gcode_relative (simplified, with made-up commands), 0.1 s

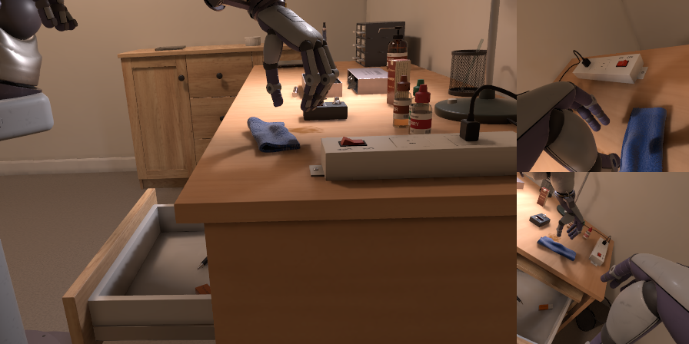R 486 177 946, 8 11 -99, 62 77 14, 106, tips 16 -12 136, 28 115 137, 6 116 138, -18 116 134. L 541 553 814, -1 -3 -100, -94 -33 2, 44, tips 16 -21 137, 25 -81 138, 6 -82 138, -15 -82 134. Camera 1140 126 942, -81 48 -32, 52 85 -5

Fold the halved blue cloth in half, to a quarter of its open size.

T2 G91 G1 X-4.9 Y0.6 Z0.6 A0.1 B0.0 C-4.4 S44.9
